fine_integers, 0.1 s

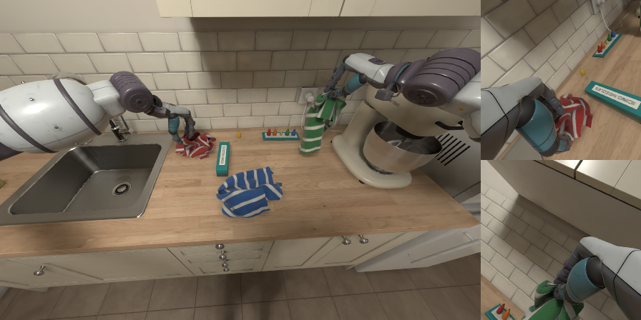R 723 -361 1232, 60 17 -78, 75 20 63, 0, tips 19 42 155, 28 61 154, 6 63 154. L 754 178 1047, 1 0 -100, -88 47 0, 44, tips 21 -26 153, 29 -90 154, 6 -90 154. Base. Head -5 45. Camera 196 -7 1448, 70 -6 -71, -9 -100 0
72332,-36102,123224,16099,20902,7426,0,1855,4248,15460,2832,6065,15418,588,6341,15408,75442,17769,104699,-16184,26882,-54,4388,2131,-2595,15306,2947,-9031,15443,600,-9015,15449,0,0,0,-860,7855

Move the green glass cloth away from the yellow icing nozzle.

72252,-36281,122564,16292,20940,7232,0,2552,7802,14062,2868,4031,14581,655,5499,14976,75449,17765,104702,-16182,26882,-51,4353,2159,-2585,15291,2951,-9023,15446,595,-9048,15453,-1,-13,2,-862,7848
